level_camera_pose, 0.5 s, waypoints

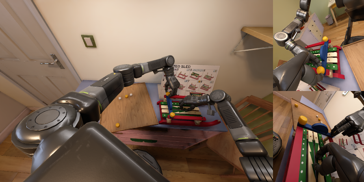R 344 579 336, 0 100 1, -83 0 56, 15, tips 16 32 124, 24 62 125, 7 62 125, -10 40 66, -22 39 59. L 232 510 425, 0 100 0, -50 0 87, 21, tips 14 -28 124, 24 -64 125, 6 -63 125, -10 -43 56, -22 -42 51. Base. Head 34 49. Camera 658, 0 75 66, 100 0 0
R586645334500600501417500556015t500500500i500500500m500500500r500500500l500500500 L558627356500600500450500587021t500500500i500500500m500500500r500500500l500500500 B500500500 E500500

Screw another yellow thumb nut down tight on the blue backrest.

R586649333499600500417499556028t497488502i500501501m499500501l500500499 L558628356499600500417499556029t500505500i500495500m500495500r499500500l501501500 E499500
